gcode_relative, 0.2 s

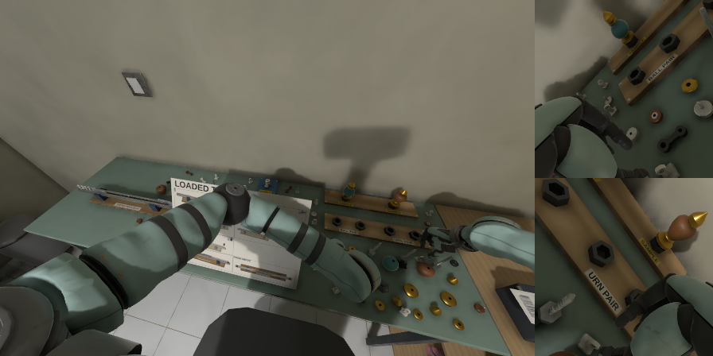R 447 -435 61, -25 -4 -97, 96 9 -26, 14, tips 13 21 104, 13 58 106, 6 37 62. L 354 -128 80, 0 1 -100, -100 -8 0, 13, tips 12 -21 104, 13 -58 105, 5 -37 62. Base. Head 11 41. Camera 115 14 644, 68 15 -71, 20 -98 -2

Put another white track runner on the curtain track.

T1 G91 G1 X0.0 Y0.0 Z0.0 A0.0 B0.0 C0.0 S14.0
T2 G91 G1 X-0.3 Y-0.2 Z-12.0
